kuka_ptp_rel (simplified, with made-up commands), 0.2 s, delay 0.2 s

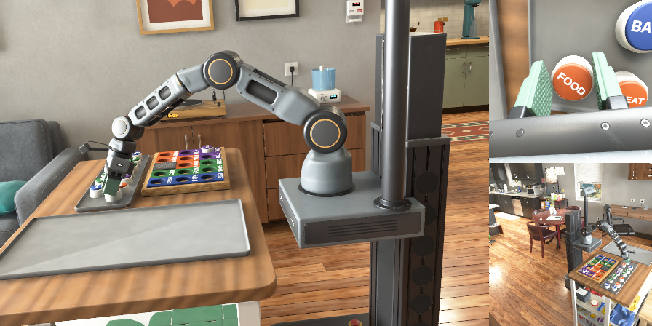R joints 16 51 72 21 37 134, 681 -138 848, 41 11 -91, 26 -97 0, 45. Torso joints 440. Base. Camera 367 1187 1291, -7 -95 -29, -99 9 -7

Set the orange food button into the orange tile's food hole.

PTP_REL {A1 1.40, A2 -1.93, A3 1.25, A4 1.06, A5 1.50, A6 -3.26}
GRIP(34.9)
